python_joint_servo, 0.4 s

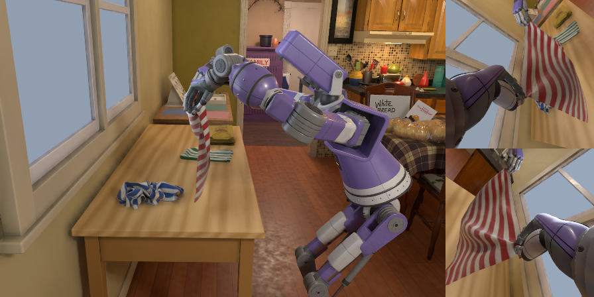R joints 117 52 -41 75 95 -86 -47, 605 -301 1192, 40 1 -91, 42 89 19, 0, tips 16 43 121, 21 57 124, 4 58 124, -12 56 122. L joints 136 50 -77 89 102 -65 -29, 601 159 1192, 41 0 -91, -40 90 -18, 0, tips 15 -45 121, 21 -57 125, 4 -52 123, -13 -51 121. Torso joints 390. Base. Camera 517 1385 1450, -1 -95 -30, -100 1 2
right.servo_j([2.035, 0.914, -0.720, 1.302, 1.654, -1.495, -0.827])
right.gripper.move(0.000)
right.move_thumb(0.016, 0.043, 0.121)
right.move_index(0.021, 0.057, 0.124)
right.move_middle(0.004, 0.058, 0.124)
right.move_ring(-0.012, 0.056, 0.122)
left.servo_j([2.382, 0.868, -1.337, 1.546, 1.784, -1.129, -0.509])
left.gripper.move(0.000)
left.move_thumb(0.015, -0.045, 0.121)
left.move_index(0.021, -0.057, 0.125)
left.move_middle(0.004, -0.052, 0.123)
left.move_ring(-0.013, -0.051, 0.121)
torso.move(0.390)
base.move(0.000, 0.000, 0.000)

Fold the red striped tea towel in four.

right.servo_j([1.942, 0.921, -0.709, 1.319, 1.641, -1.410, -0.875])
right.move_thumb(0.016, 0.050, 0.118)
right.move_index(0.021, 0.052, 0.122)
right.move_middle(0.004, 0.057, 0.123)
left.servo_j([2.316, 0.880, -1.361, 1.563, 1.747, -1.038, -0.536])
left.move_thumb(0.017, -0.054, 0.119)
left.move_index(0.020, -0.048, 0.122)
left.move_middle(0.004, -0.052, 0.124)
left.move_ring(-0.013, -0.052, 0.121)
